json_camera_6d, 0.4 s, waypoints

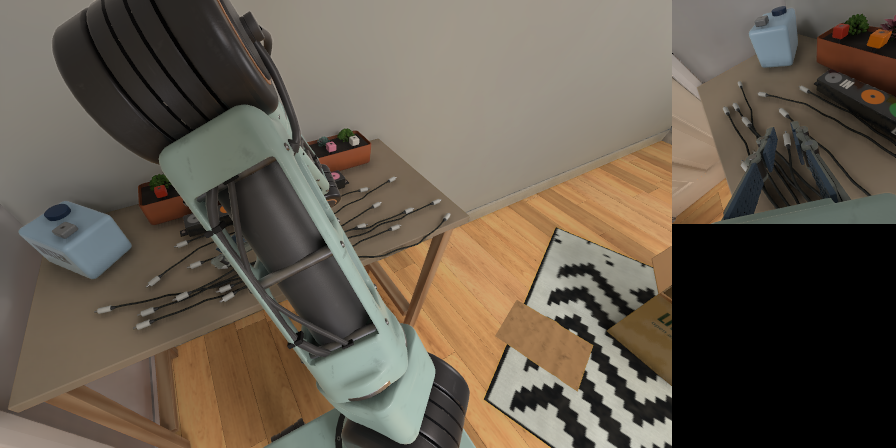R -246 64 658, -77 45 46, 0 -71 70, 27. Base. Camera 1348, 0 -70 -71
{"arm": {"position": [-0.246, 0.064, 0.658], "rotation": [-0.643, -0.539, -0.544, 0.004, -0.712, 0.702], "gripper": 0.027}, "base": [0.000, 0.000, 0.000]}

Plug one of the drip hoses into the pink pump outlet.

{"arm": {"position": [-0.246, 0.087, 0.680], "rotation": [-0.643, -0.538, -0.545, 0.002, -0.713, 0.701], "gripper": 0.024}, "base": [0.000, 0.000, 0.000]}
